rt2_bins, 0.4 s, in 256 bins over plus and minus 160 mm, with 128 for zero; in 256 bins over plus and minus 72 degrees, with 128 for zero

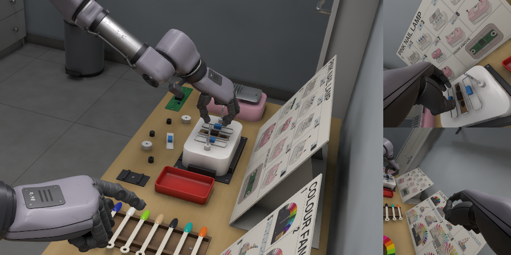R 329 -200 293, 35 33 -88, 64 60 48, 0, tips 32 78 95, 26 110 122, 5 41 64, -11 37 59, -27 36 54. L 327 456 104, 0 26 -97, -98 -19 -5, 29, tips 15 -25 125, 22 -69 125, 5 -69 125, -11 -41 66, -27 -38 59. Base. Camera 537 -627 759, -21 82 -53, 95 30 10

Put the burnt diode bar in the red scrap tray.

0 128 128 128 128 128 128 255 128 128 128 128 128 128 128 128 128 128 128 128 128 128 128 128 128 113 128 128 128 178 128 128 128 128 128 128 128 128 128 128 128 128 128 128 128 128 128 128
